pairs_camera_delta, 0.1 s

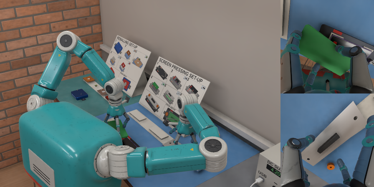R 199 226 1416, 2 89 46, 80 -29 52, 76, tips 0 -45 123, 96 0 108, 0 44 123, -90 0 114. L -111 157 1518, 2 88 47, 99 -10 14, 54, tips 0 33 123, 76 0 121, 0 -34 123, -76 0 121. Base. Camera 938, -3 -88 -47

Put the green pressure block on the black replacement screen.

R: position x=+0 y=+0 z=+0 grip=+1 thumb thumb_x=+0 thumb_y=-1 thumb_z=+0 index index_x=+0 index_y=+0 index_z=+0 middle middle_x=+0 middle_y=+0 middle_z=+0 ring ring_x=-4 ring_y=+0 ring_z=-3 | L: position x=+19 y=+21 z=-32 rotation rx=-0.4 ry=-11.5 rz=-6.0 grip=-15 thumb thumb_x=+0 thumb_y=-23 thumb_z=-10 index index_x=+0 index_y=+0 index_z=+0 middle middle_x=+0 middle_y=+34 middle_z=-16 ring ring_x=+0 ring_y=+0 ring_z=+0 | base forward=+0 left=+0 turn_left=+0.0
